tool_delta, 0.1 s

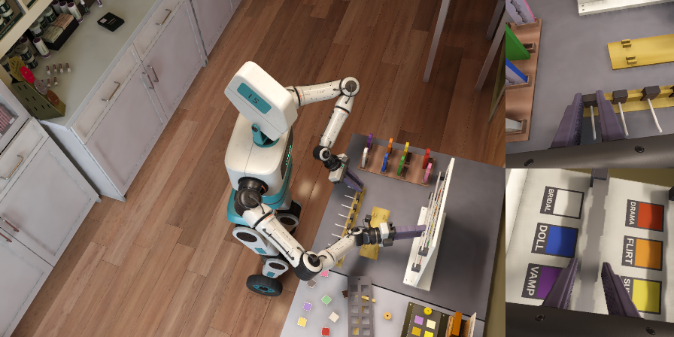R 439 1743 787, 100 0 5, 0 -100 0, 39. L 238 1848 1065, 62 74 -25, -37 0 -93, 21. Base. Camera 1897, -11 83 54, 99 13 0

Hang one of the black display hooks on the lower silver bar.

R500500500500500500509 L500500500500500500494 B500500500
